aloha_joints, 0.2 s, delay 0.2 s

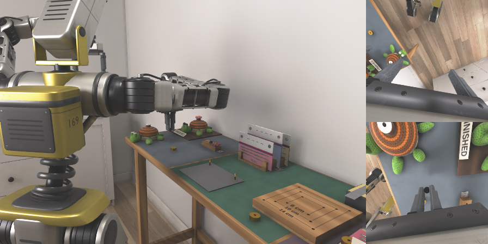R joints 82 45 -77 97 -95 98 5, 469 -213 80, 0 -1 -100, 72 -69 0, 13. L joints 136 29 -103 92 -50 99 -118, 389 108 317, 0 0 -100, 0 100 0, 110. Torso joints 366. Base. Camera -662 -463 383, 96 16 -23, 17 -99 0
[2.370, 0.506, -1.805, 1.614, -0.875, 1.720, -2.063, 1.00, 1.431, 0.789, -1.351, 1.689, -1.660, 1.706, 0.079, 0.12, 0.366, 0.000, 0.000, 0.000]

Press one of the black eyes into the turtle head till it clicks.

[2.370, 0.506, -1.805, 1.614, -0.875, 1.720, -2.063, 1.00, 1.445, 0.469, -1.373, 1.615, -1.676, 1.717, 0.284, 0.07, 0.366, 0.000, 0.000, 0.000]
